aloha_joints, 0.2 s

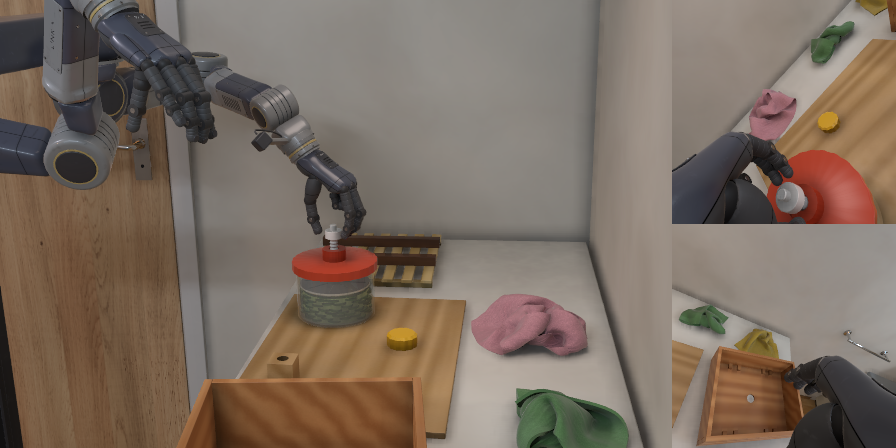R joints -31 89 26 76 -44 -116 -15, 563 -111 445, 0 0 -100, 100 0 0, 96, tips 15 -12 123, 21 106 124, 4 106 125, -13 107 122, -28 104 102. L joints 84 89 -96 107 65 -54 38, 473 379 171, -1 0 -100, -99 -13 1, 40, tips 15 -19 124, 23 -74 125, 7 -74 125, -10 -40 65, -21 -39 59. Torso joints 592. Base. Camera 1324 -930 639, -52 81 -28, 85 53 -3
[1.472, 1.554, -1.680, 1.862, 1.142, -0.935, 0.666, 0.42, 0.015, -0.019, 0.124, 0.023, -0.074, 0.125, 0.007, -0.074, 0.125, -0.010, -0.040, 0.065, -0.021, -0.039, 0.059, -0.549, 1.551, 0.454, 1.334, -0.769, -2.016, -0.261, 1.00, 0.015, -0.012, 0.123, 0.021, 0.106, 0.124, 0.004, 0.106, 0.125, -0.013, 0.107, 0.122, -0.028, 0.104, 0.102, 0.592, 0.000, 0.000, 0.000]

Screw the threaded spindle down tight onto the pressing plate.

[1.371, 1.539, -1.672, 1.906, 0.922, -1.191, 1.175, 0.42, 0.015, -0.019, 0.124, 0.023, -0.074, 0.125, 0.007, -0.074, 0.125, -0.010, -0.040, 0.065, -0.022, -0.040, 0.059, -0.549, 1.551, 0.454, 1.334, -0.769, -2.016, -0.261, 1.00, 0.015, -0.012, 0.123, 0.021, 0.106, 0.124, 0.004, 0.106, 0.125, -0.013, 0.107, 0.122, -0.028, 0.104, 0.102, 0.592, 0.000, 0.000, 0.000]
